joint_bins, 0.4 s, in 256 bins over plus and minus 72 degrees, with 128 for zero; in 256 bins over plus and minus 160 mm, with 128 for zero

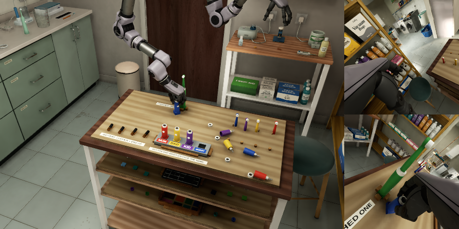R joints -29 -1 106 26 -48 -46, 268 -204 87, 0 0 -100, 84 54 0, 19, tips 14 29 124, 22 64 125, 5 63 125, -11 40 61, -27 38 55. L joints 24 2 120 2 -107 1, 520 278 461, 0 0 -100, -100 0 0, 96, tips 15 12 123, 26 -105 124, 5 -106 125, -16 -106 122, -40 -102 103. Torso joints 781. Base. Camera 1124 -1227 953, -54 62 -58, 75 66 0

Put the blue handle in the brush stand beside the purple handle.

128 128 136 123 122 136 11 128 129 128 128 128 128 128 128 128 128 128 125 128 128 127 128 128 128 128 128 128 255 128 128 128 128 128 128 128 128 128 128 128 128 128 128 128 128 128 128 128
